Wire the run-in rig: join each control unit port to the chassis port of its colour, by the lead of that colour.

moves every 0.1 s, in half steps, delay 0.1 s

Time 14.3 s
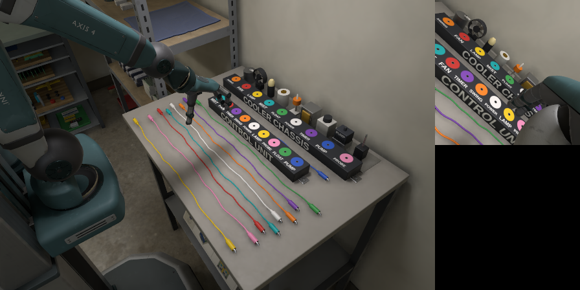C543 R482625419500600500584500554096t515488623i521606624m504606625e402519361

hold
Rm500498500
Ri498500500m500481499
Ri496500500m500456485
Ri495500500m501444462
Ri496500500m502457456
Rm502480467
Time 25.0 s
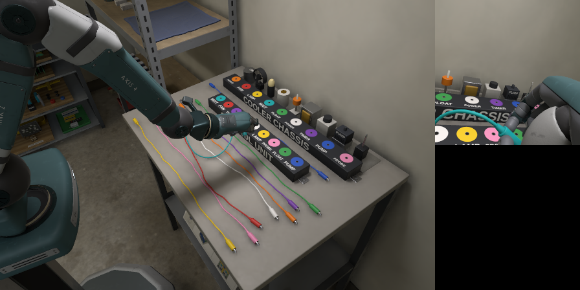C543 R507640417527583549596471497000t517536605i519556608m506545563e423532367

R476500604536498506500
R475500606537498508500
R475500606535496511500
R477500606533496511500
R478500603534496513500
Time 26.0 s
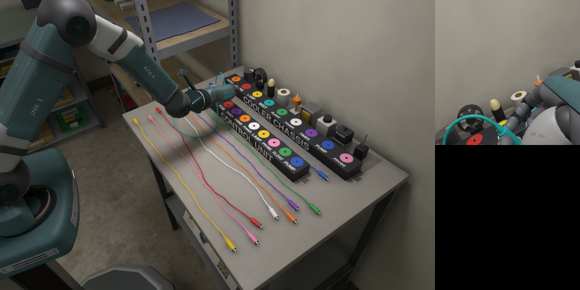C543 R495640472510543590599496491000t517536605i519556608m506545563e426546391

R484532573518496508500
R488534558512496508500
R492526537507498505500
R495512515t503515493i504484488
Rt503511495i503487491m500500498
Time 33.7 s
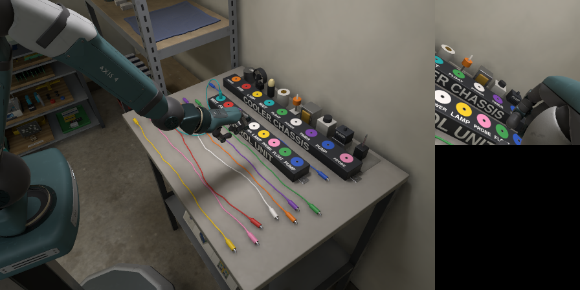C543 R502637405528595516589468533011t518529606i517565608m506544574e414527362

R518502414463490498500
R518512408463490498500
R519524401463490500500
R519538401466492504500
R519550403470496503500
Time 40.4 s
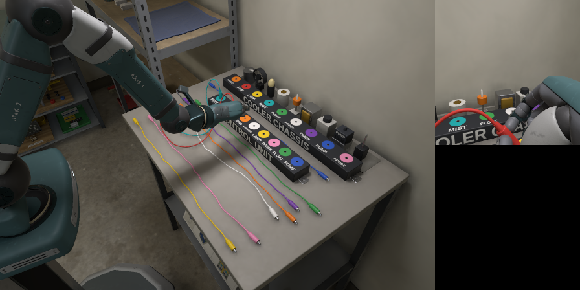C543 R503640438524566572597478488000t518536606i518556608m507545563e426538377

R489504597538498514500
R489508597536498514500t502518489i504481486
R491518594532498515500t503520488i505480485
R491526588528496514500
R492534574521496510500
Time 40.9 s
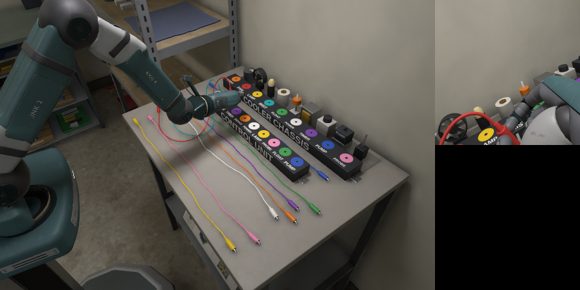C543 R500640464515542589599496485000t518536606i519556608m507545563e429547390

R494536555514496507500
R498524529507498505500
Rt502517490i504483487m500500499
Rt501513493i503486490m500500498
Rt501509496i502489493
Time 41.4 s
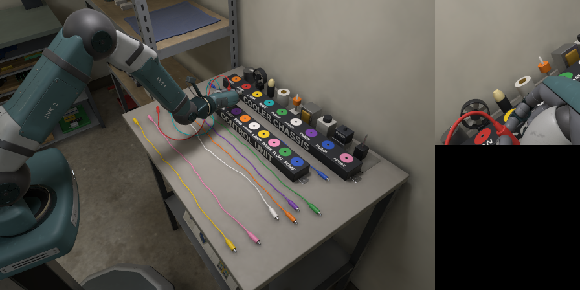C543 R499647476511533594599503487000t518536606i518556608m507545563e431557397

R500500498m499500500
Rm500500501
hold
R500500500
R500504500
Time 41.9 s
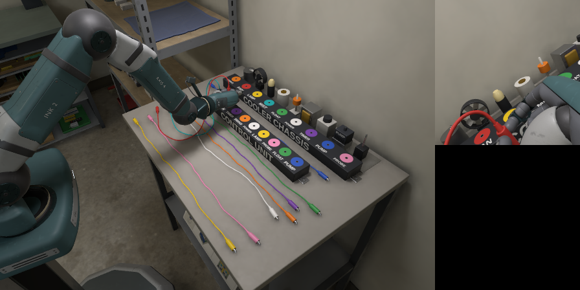C543 R498647476511533594599503487001t518535606i518556608m506545562e431556397

R498516500
R498528500
R500532500
R500526500
R500516498
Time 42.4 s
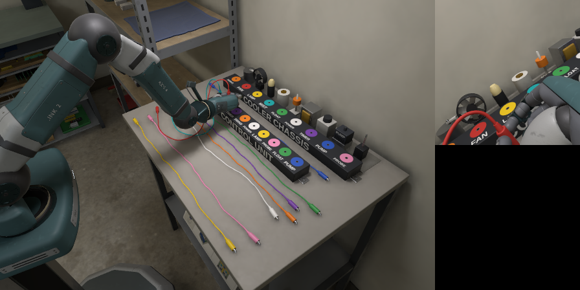C543 R498651476511533594599503487001t518535606i519556608m507545562e433560399

R498510498
R497506497
R495506495t501511494i503488492
R492506494t501513493i503486490m500500501
R492508494t502515492i504484489
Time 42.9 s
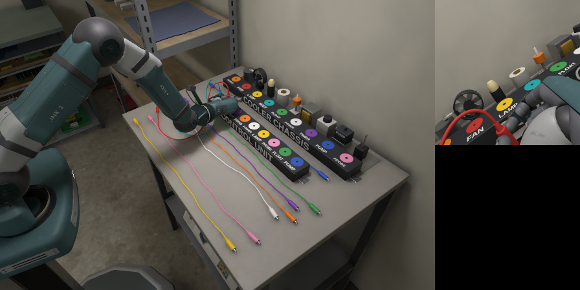C543 R498653476511532594599503487001t518535606i518556609m507545562e433561400

R497506495t502517490i504482487
R499508494t503519489i505480485
R496510493t503520488i505479484
R494510493
R493510495
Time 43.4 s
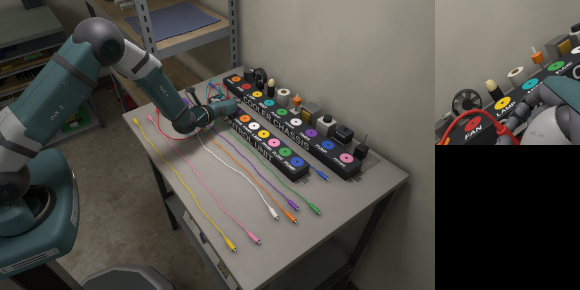C543 R497654475511532594599503487000t518536606i519556609m507545563e433562400

hold
hold
hold
hold
R497512495
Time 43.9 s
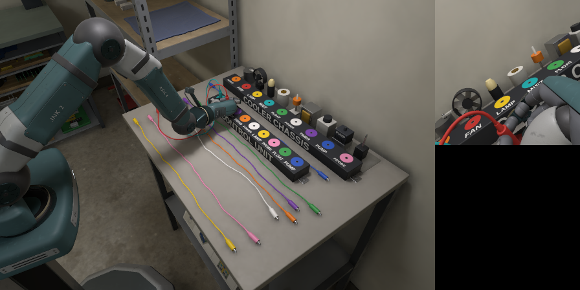C543 R497655475511532594599503487000t517536606i519557609m507545563e433562400

R497516495
R497520495
R495522495
R495524495
R495524495
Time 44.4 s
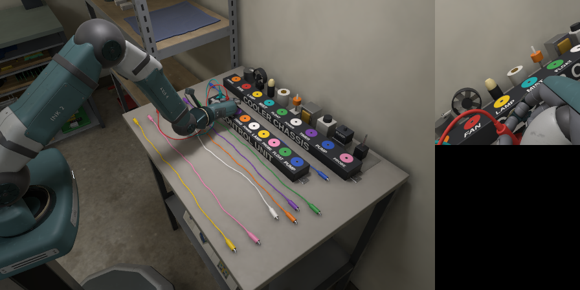C543 R497655475511532594599502487000t518536605i519557609m507545563e434563400

R495522495
hold
hold
R497512497t501510494i502488493
R500504498t499500500i500499500
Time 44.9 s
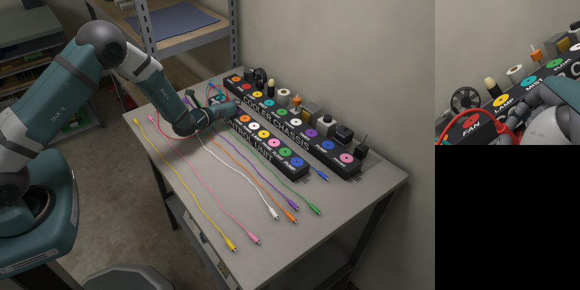C543 R497656475511532594599502487000t518537605i519557609m507545563e434563400

R500502498t500498500i500502500
Rt500496501i499504500
Rt500493501i499509499m500499503
Rt500491502m500500504
Rt499496501i499505499m500498508
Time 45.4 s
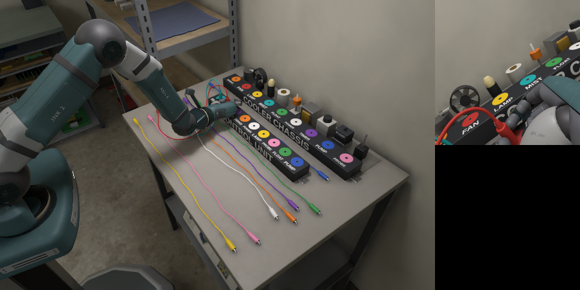C543 R496656475511533594599503487008t518531606i518564609m507545564e434563400

R499498496i499500499m500499506
R498486482500502500500m500498508
R496468464500504500500t500501499i500499500m500500508
R500446447495504495500m500501505
R504434436486504493500m500501501
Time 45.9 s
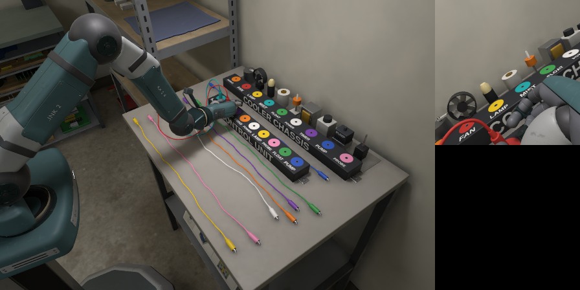C543 R496652469513533593599503485011t517529607i517566608m507543576e433559398

R514442433475502489500
R520458436468500487500m500500498
R527472437464500486500
R527476437462498486500
R527478437462498488500
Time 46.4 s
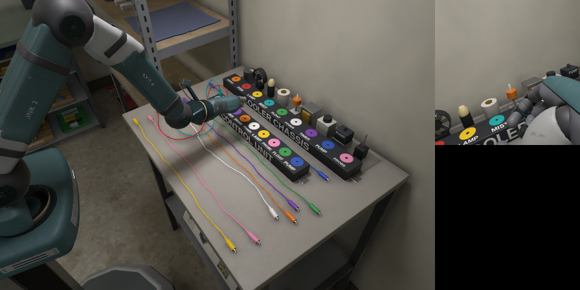C543 R501641452519554582598488486011t517529606i517566608m507544574e428544385

R528480434462498488500
R528484434463496490500
R528488434463496490500
R530492432461494492500
R530494432461494492500
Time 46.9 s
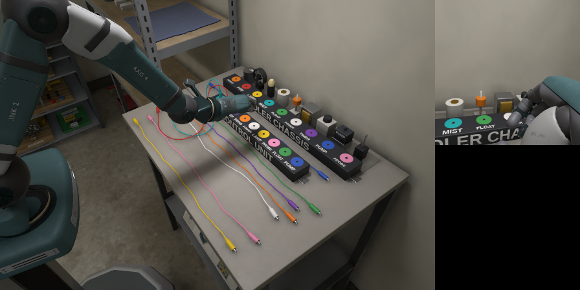C543 R508637434523576561597475495011t517529606i517566608m507544574e425536375

R532494431462492494500
R531498429462492494500
R531498429462492496500
R531498427462490496500
R531498427463488498500
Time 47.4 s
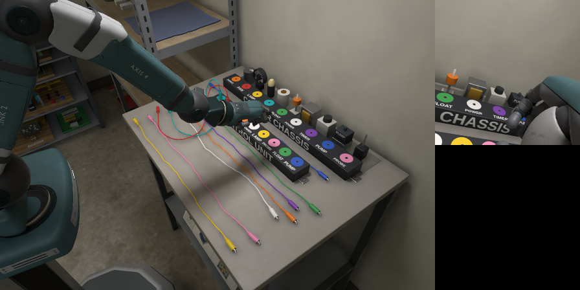C543 R516637416523591534595471512011t517529606i517566608m507544574e423533368

R531498427463488498500
R533498427463488500500
R532502425464486502500
R536510422464486502500
R537520418464486502500
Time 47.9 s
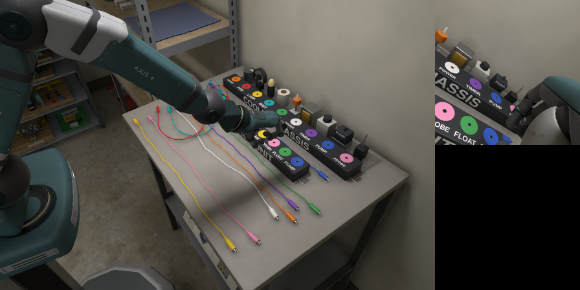C543 R524637396521598504592478532011t517529606i517566608m507544574e425533362

R538534414466486504500
R537550412470488505500
R534562416475492506500
R532568423480494504500
R527560437486496503500
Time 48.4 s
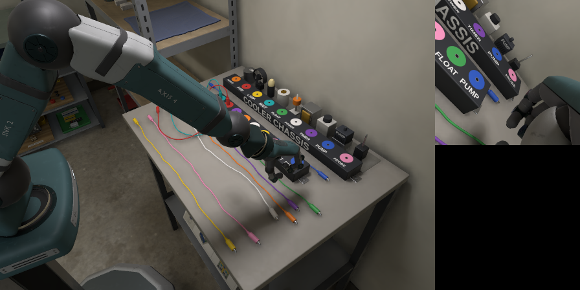C543 R533649374518596480589493545011t517529606i517566608m507544574e435539358

R520548450490498502500
R510526471494498501500
hold
hold
hold
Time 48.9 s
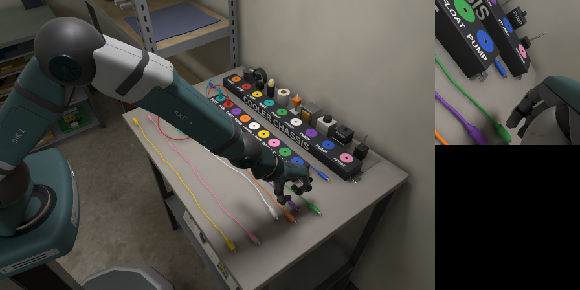C543 R536658366517595474588497547011t517529606i517566608m507544574e442545355

R500516502504506501500
R501534506509510504500
R502548508509510504500
R500550508507508503500
R499540504
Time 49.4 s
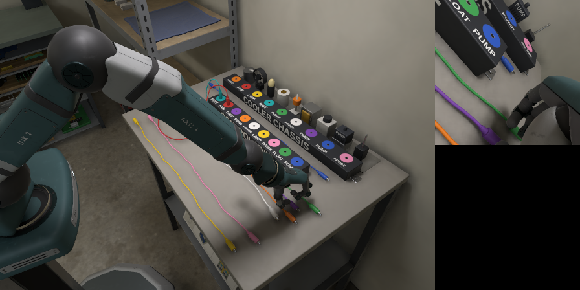C543 R537663367514597478590497542011t517529606i517566608m507544574e445548355

R500526502
R500512500500500500500
hold
Rt500504500i500495500
hold
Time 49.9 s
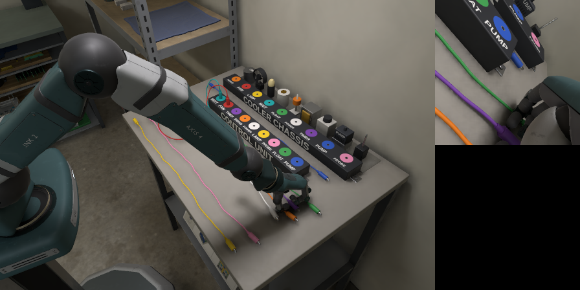C543 R537669367513597479591496541011t517529606i517565608m507544574e448552356

hold
Rt500503500i500495500
hold
Ri500496501
Rt501498500i500500501
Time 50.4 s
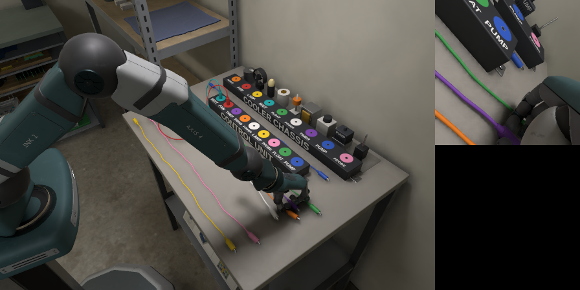C543 R537669367513597479591496541003t517533606i518559607m507544574e448552356

Rt501507497i501493497m500500498
Rt502516492i503486491m500500497
Rt503521488i504481487m500500497
Rm500500497
Ri504481488m500500497
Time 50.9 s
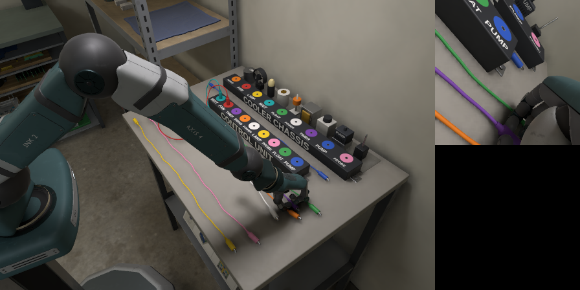C543 R537669367513597479591496541000t518536604i519557607m507544571e448552356

Rm500500497
Rt503518490m500500497
Ri504480487m500500497
hold
Rt503519489m500500497
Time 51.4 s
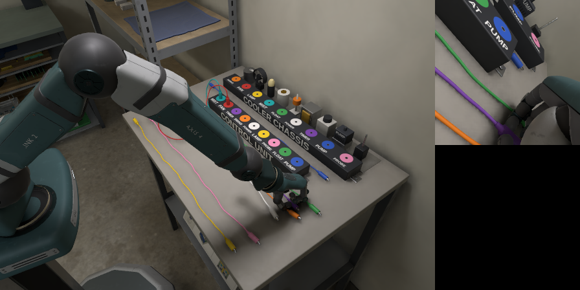C543 R536669367513597479591496541000t518537605i519557607m507544567e447552356

hold
R498502500
R497490503502500500500m500501498
R494472510504502499500
R492452520512510497500t503518489i504481487
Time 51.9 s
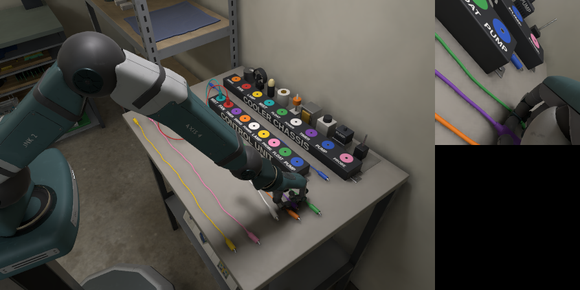C543 R536668368513597480591496540000t518537605i519557608m507544563e447551356

R490442527521518493500t502514492i503484490m500501499
R487438534527522492500t501510495i502488493m500501498
R488438538529522491500t501508496i502489494m500501499
R486442540529520493500
R485448544531520493500m500500501
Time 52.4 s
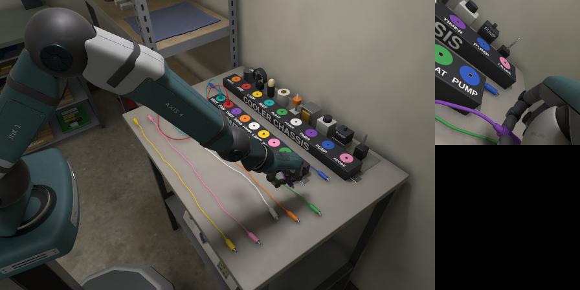C543 R533653376518598498596483523000t517536605i520557608m507546561e439542357

R481454553533518493500
R478460558534516494500
R476468567534514494500
R476478573536512496500
R473488582536510496500t501511495
